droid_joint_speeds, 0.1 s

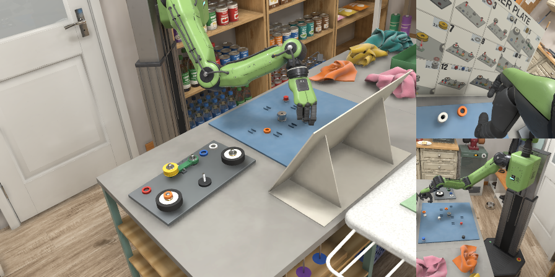R joints 25 36 88 -99 63, 523 -492 99, 0 0 -100, 26 -97 0, 21, tips 17 22 106, 17 72 108, 7 43 74, -10 40 66. Torso joints 697. Base. Camera 497 -1588 760, -22 81 -54, 98 19 -12

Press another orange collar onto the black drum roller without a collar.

[0.00, 0.01, 0.00, 0.00, 0.00, 0.78, 0.000, 0.000, 0.000, 0.000, 0.000, 0.000, 0.000, 0.000, 0.000, 0.000, 0.000, 0.000, 0.000, 0.000, 0.000, 0.00]
